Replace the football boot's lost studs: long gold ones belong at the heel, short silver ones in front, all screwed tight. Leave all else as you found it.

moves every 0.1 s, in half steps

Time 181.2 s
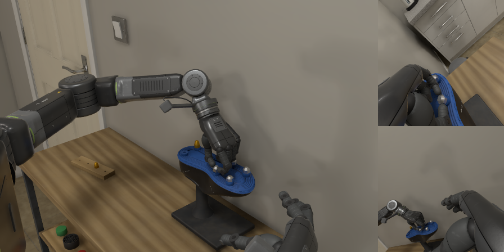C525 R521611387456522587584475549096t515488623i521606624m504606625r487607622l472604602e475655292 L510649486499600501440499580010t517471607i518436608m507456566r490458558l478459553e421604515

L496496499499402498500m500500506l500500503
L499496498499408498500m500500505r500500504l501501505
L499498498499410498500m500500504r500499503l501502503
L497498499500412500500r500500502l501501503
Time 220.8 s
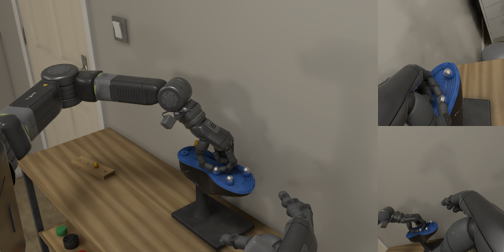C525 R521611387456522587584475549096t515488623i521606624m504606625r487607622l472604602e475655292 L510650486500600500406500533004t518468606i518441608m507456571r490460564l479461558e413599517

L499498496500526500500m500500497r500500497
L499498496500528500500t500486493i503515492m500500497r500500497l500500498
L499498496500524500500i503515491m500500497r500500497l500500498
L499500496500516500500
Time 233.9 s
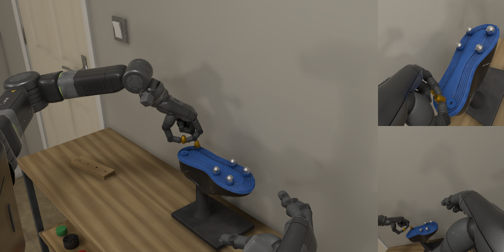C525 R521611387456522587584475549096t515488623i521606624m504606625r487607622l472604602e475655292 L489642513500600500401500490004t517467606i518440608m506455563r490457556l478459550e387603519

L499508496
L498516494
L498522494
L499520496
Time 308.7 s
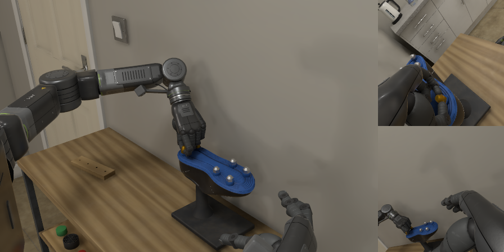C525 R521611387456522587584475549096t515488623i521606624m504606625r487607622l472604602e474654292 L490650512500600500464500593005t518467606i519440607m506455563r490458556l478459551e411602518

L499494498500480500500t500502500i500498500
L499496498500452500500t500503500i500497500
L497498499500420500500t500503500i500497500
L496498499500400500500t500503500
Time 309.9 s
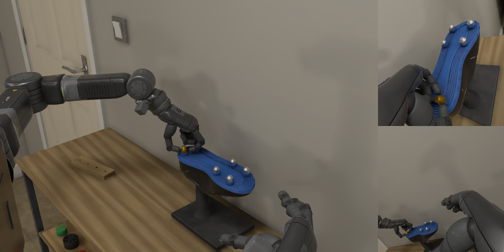C525 R521611387456522587584475549096t515488623i521606624m504606625r487607622l472604602e474654292 L489650513500600499401501510011t517472606i518435607m506456573r490460564l479461558e388603519

Lr500500502l500500502
Lt500498500i500502501m500500501r500500502
L499496498500502500500t500495500i500504501l500500501
L499496498500504500500
L499496498502506499500i500501500
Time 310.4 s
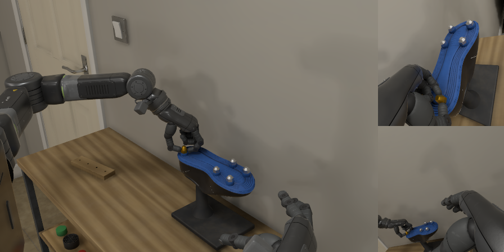C525 R521611387456522587584475549096t515488623i521606624m504606625r487607622l472604602e474654292 L489650513500600499401501512006t517468607i518438608m506456574r490460566l479461559e388603519

Lt500499499i500502498
L499498498500506500500t501496497i501505497m500500497r500499498l500499498
L499498498500512500500t501493496i502508496r500500497l501500497
L501498497501540502500m500500497l501499497e516492503
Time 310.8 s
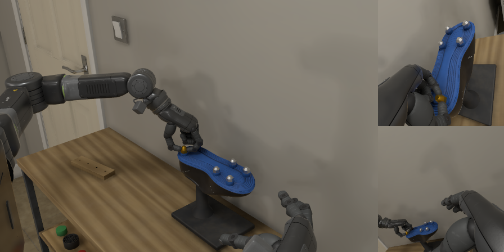C525 R521611387456522587584475549096t515488623i521606624m504606625r487607622l472604602e474654292 L489650513501600500402501520004t518467606i519440607m507456571r490460563l479461557e388603519

L501498496501570502500t500492497i501508497m500500497r500500497l501499497
L501498496500592500500m500500497r500500497
L501498496500604500500t500493497m500500497l500500498e574494499
L501498496500604500500t500494497i501507497m500500497r500500497l500500498
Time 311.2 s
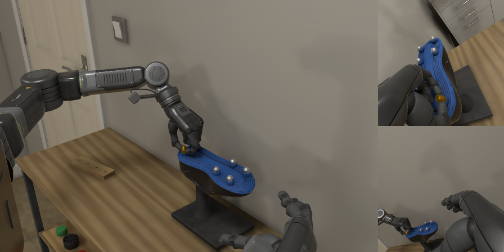C525 R521612387456522587584475549096t515488623i521606624m504606625r487607622l472604602e474654292 L489649513500600500433500574004t518467606i518440608m507456568r490460560l479460555e398602519

L501498496500592500500t500496498i501506498m500500497l500500498
L501498496499566498500i501505498m500500497r500499497l500499498
L499498496t500497498i501503498m500500497l500499498
L499498496502510499500t500498499i501502499m500499499r499499499l500499499
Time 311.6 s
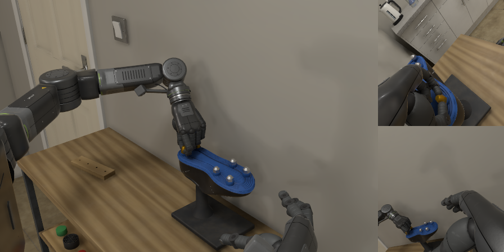C525 R521611387456522587584475549096t515488623i521606624m504606625r487607622l472604602e474655292 L490649512501600499465501594004t518467606i518440608m507456564r490459557l479459552e410602518

Lt500499499i500502499m500499501r499499501l500500501
Lm500500503r500499502l500501502
Li500501500r500500502
L499498498500498500500t500499500m500501500r500501500l500500499
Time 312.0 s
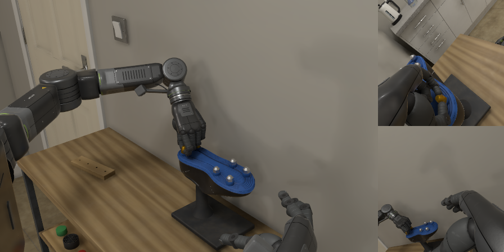C525 R521611387456522587584475549096t515488623i521606624m504606625r487607622l472604602e474655292 L490649512500600499466501594004t518467606i518440608m507456567r490459559l478460554e411601518

L499498498500496500500t500501500i501500500m500500498r500500499
L499496498500486500500i500499500
L497494499502474499500t500502500i500498500r500500499
L497496499503444501500t500503500i500497500
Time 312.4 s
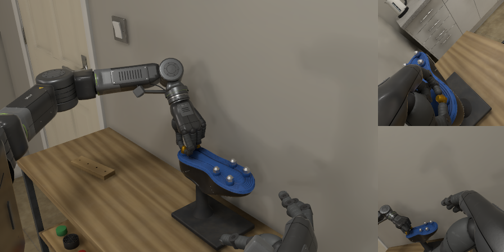C525 R521611387456522587584475549096t515488623i521606624m504606625r487607622l472604602e474655292 L490649512500600500453500588007t518469606i519439608m507456565r490459558l478459552e408602518

L497498499501412502500t500504500i500496500
L496498499500398500500
L494498500499398498500t500501500i499498500m500500504r500500502l501501502
L497498499499410498500m500500506r500502503l501502503
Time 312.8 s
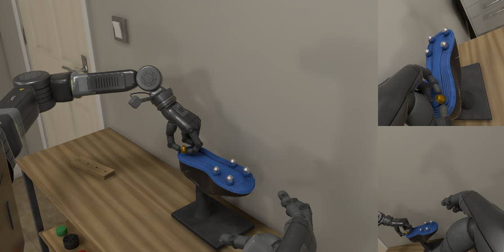C525 R521611387456522587584475549096t515488623i521606624m504606625r487607622l472604602e474655292 L489650513499600500408499540012t518472606i518435608m507456567r490459559l478460553e393602519

L499498498499422498500m500500506r500501506l501501505
L501498497499448498500m500500505
L499498498499476498500m500500504l500500503
Lr500500502
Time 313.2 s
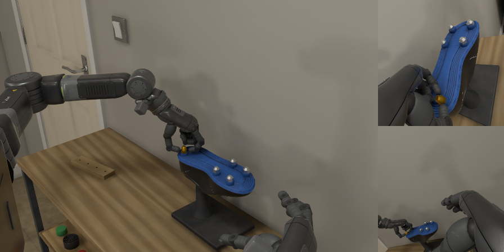C525 R521611387456522587584475549096t515488623i521606624m504606625r487607622l472604602e474655292 L489650513500600499401501510011t518472606i518435608m507456573r490460564l479461558e387603519

Lr500500502l500500502
hold
Lt499496500i500504500
L499496498500502500500t499495500i500505500
L499496498500504500500t500495500
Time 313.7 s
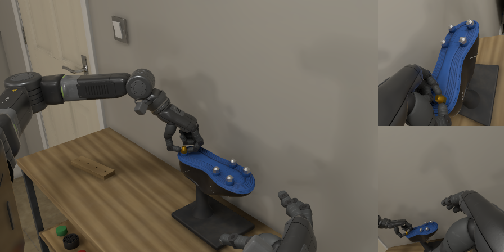C525 R521611387456522587584475549096t515488623i521606624m504606625r487607622l472604602e474655292 L489650513500600499401501511006t517468607i518439608m507456574r490460566l479461559e387603519

L501496497500506500500t500501499i500501499
L501498497500506500500t501498498i501503498m500500499r500499499l500500499
L501498497502506499500t501494497i501507496m500500497r500500497l500500497
L499498498502516499500t501491496i502508496l501500497
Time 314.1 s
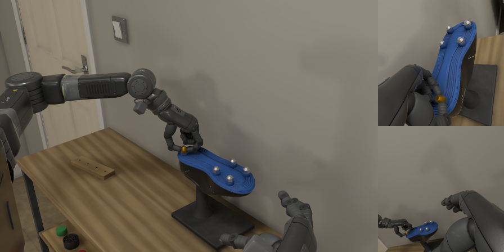C525 R521611387456522587584475549096t515488623i521606624m504606625r487607622l472604602e474655292 L489650513501600500401501516004t518467606i518440607m507456572r490460564l478460557e388603519

Re501500502 L499496498500538500500i501507497m500500497r500500497e515490501
L501496497500550500500t500492497i501508497m500500497r500500497l501499498
L501496496500536500500t500493497m500500497l500500498
Lt500494497i501507497m500500497r500500497l500500498
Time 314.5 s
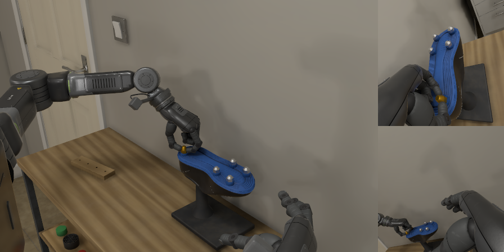C525 R521611387456522587584475549096t515488623i521606624m504606625r487607622l472604602e474655292 L489649513501600500409501541004t518467606i518441608m507456568r490460561l479460555e391602519

Lt500496498i501505498m500500497l500500498
Lt500497498i501503498m500500497r500499497l500499498
Lt500498499r500499499
Lt500499499i500501499m499500500
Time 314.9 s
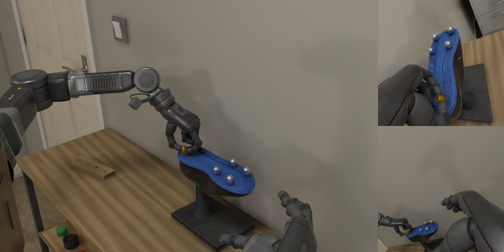C525 R521611387456522587584475549096t515488623i521606624m504606625r487607622l472604602e474655292 L489649513500600499409501541004t518467606i519440608m507456565r490459558l479459553e391602519

L499498498500496500500t500501500i499500500m500500502r500501501l500501501
L499500498500488500500i500499500r500501501
L499500498500478500500t500502500i500498500
Lt500503500i500497500
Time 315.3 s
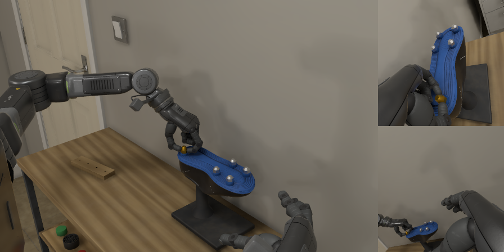C525 R521611387456522587584475549096t515488623i521606624m504606625r487607622l472604602e474655292 L489650513500600499405501532006t518469606i518439608m507456567r490460559l478460554e390602519

L499498498502496499500t500504501i499496500
L499498498502504499500t500504500
Lt500501500m500500503r500500503l500500502
Li500499500m500500505
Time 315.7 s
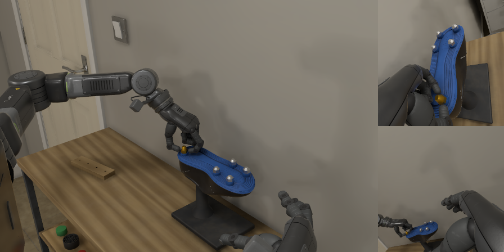C525 R521611387456522587584475549096t515488623i521606624m504606625r487607622l472604602e474655292 L489650513501600500405501533012t518472606i517435608m507456569r490460561l478460555e390602519

Lm500500505
Lm499500504r500500502l500500502
Lt500496500i501504500r500499504l501501504
L501496497500502500500t500495500i501505500
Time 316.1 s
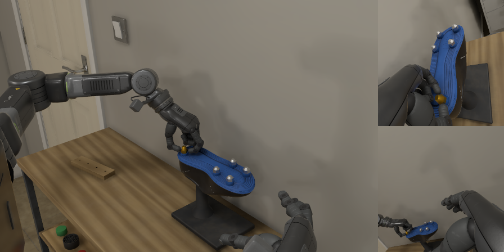C525 R521611387456522587584475549096t515488623i521606624m504606625r487607622l472604602e474655292 L489650513501600500406501533009t518470606i518437608m506456573r490460564l479461558e390602519

L501496497500504500500i500505500m500500501
L499496496500506500500i500505500
L499496496500506500500t499503500i500505500
L501496497500506500500t500501499i501501499
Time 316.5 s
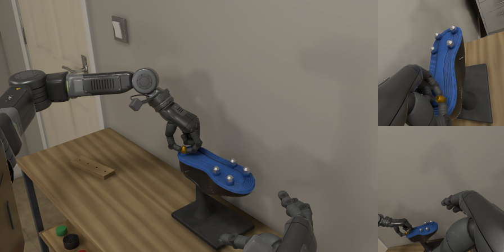C525 R521611387456522587584475549096t515488623i521606624m504606625r487607622l472604602e474655292 L489649513501600500407501536006t517469607i518441609m506457574r490459566l479461559e390602519

L501498497501510502500t500495497i501506496m500500498r500500498l500499499
L499498498500518500500t501488494i502510493m500500497r500500497l500500497
L499496496500526500500t501486493i502513492m500500497l501500497
L499496496500540500500m500500497r500500497l501500497
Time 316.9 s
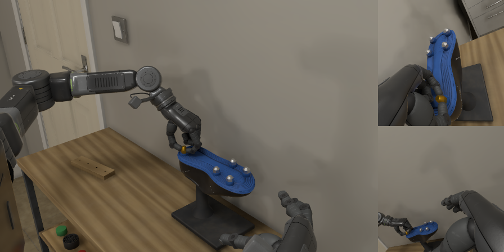C525 R521611387456522587584475549096t515488623i521606624m504606625r487607622l472604602e474655292 L489649513500600500413500549003t518467606i521441608m506457571r491460563l479461557e392602519

L501498496500550500500t501486493i502515492m500500497r499500497l501499497
L500498494500556500500m500500497
L498498494502556499500m500500497r500500497l500500498
L501498496500554500500i502515491m500500497l500500498
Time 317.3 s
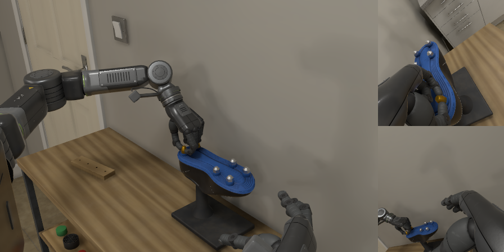C525 R521611387456522587584475549096t515488623i521606624m504606625r487607622l472604602e474655292 L489649512501600500437500578003t518467607i518441609m506456567r490460560l479460554e400602519

L501498497500550500500t502486492m500500497r500499497l500500498
L501500496500546500500e547492494
L501500496500542500500m500499497l500499499
L501498496500538500500r500499498l500499499
